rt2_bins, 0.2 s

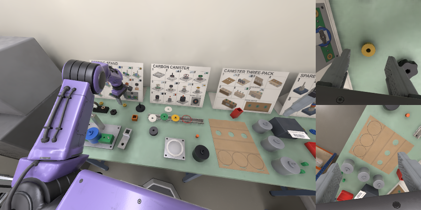R 351 -330 417, 0 0 -100, 64 77 0, 94. L 593 408 70, 0 0 -100, -98 19 0, 59. Base. Camera 125 19 647, 63 16 -76, 24 -97 0

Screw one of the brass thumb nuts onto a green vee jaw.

0 128 128 128 128 128 128 0 128 128 117 128 128 128 120 128 128 128
